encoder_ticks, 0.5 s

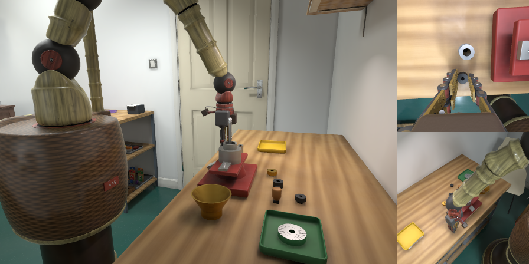R joints -41 25 40 87 0 28 38, 448 364 31, 0 0 -100, 7 -100 0, 24. Torso joints 263. Base. Camera 755 -520 346, -42 88 -23, 91 42 -3
1580,2333,2500,3035,2043,2369,2475,24,263,0,0,2048

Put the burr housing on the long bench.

1580,2333,2502,3037,2041,2363,2477,36,263,0,0,2048
